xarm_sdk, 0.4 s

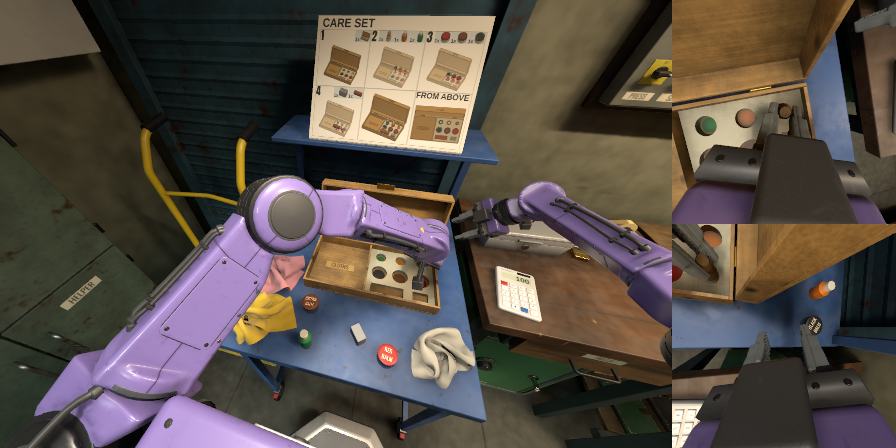R 705 -212 921, 27 51 -82, 87 24 44, 45. L 593 -115 873, 48 -16 -86, -32 -95 0, 19. Base. Camera 129 22 1411, 70 20 -69, 27 -96 0
right.set_servo_cartesian([705.0, -211.9, 921.4, 151.9, -21.9, 117.0])
right.set_gripper_position(409)
left.set_servo_cartesian([593.4, -115.2, 873.2, 179.9, -30.4, -18.3])
left.set_gripper_position(170)
base.move(0.0, 0.0, 0.0)

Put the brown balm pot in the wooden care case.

right.set_servo_cartesian([705.0, -211.6, 921.3, 151.9, -21.9, 117.0])
left.set_servo_cartesian([588.5, -113.4, 884.7, 179.9, -30.3, -18.4])
left.set_gripper_position(267)
